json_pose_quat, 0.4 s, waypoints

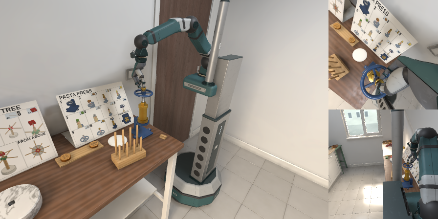R 130 591 1181, -60 -1 -80, 80 2 -60, 3, tips 15 35 123, 16 62 125, 7 44 67. Base. Camera -587 1224 1528, 58 -68 -45, -73 -68 8
{"arm": {"position": [0.130, 0.591, 1.181], "rotation": [0.224, -0.663, -0.678, 0.225], "gripper": 0.003, "thumb": [0.015, 0.035, 0.123], "index": [0.016, 0.062, 0.125], "middle": [0.007, 0.044, 0.067]}, "base": [0.000, 0.000, 0.000]}

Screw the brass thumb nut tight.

{"arm": {"position": [0.124, 0.585, 1.179], "rotation": [0.294, -0.883, -0.346, 0.117], "gripper": 0.000, "thumb": [0.017, 0.037, 0.123], "index": [0.016, 0.057, 0.124]}}
